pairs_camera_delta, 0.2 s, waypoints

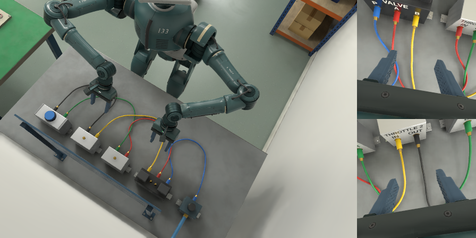R -356 -59 1308, -32 65 69, -85 -52 10, 65. L -83 110 1273, -31 66 69, -84 -52 12, 65. Base. Camera 1392, 9 -34 -94

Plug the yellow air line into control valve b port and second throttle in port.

R: position x=+4 y=-33 z=-9 rotation rx=+0.2 ry=+0.4 rz=+0.5 grip=+5 | L: position x=+11 y=-29 z=-10 rotation rx=-0.3 ry=-0.5 rz=-0.8 grip=+5 | base forward=-1 left=-1 turn_left=+0.0
